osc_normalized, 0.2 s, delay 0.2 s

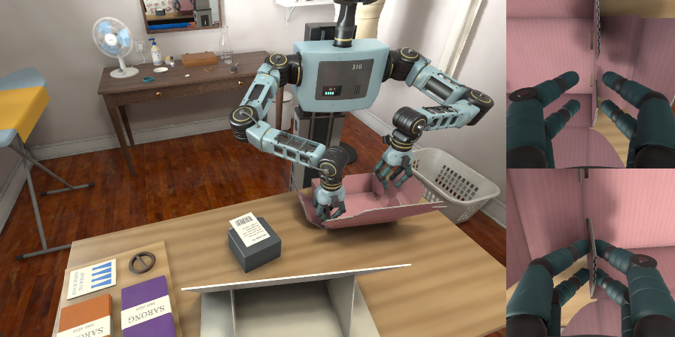R 489 -130 843, -10 10 -99, -3 99 10, 0, tips 19 -7 131, 19 8 131, -19 8 131, -19 -7 131. L 415 92 897, -1 0 -100, -5 100 0, 24, tips 18 20 131, 19 -20 131, -19 -20 131, -19 20 131. Base. Camera 1134 -413 1520, -80 6 -60, 9 100 -2

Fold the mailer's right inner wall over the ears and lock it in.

[-0.032, -0.001, -0.012, 0.002, -0.138, 0.001, 1.00, 0.000, 0.000, 0.000, 0.000, 0.000, 0.000, 0.000, 0.000, 0.000, 0.000, 0.000, 0.000, -0.006, 0.004, -0.040, 0.000, 0.000, 0.000, 0.58, 0.000, 0.000, 0.000, 0.000, 0.000, 0.000, 0.000, 0.000, 0.000, 0.000, 0.000, 0.000, 0.000, 0.000, 0.000]
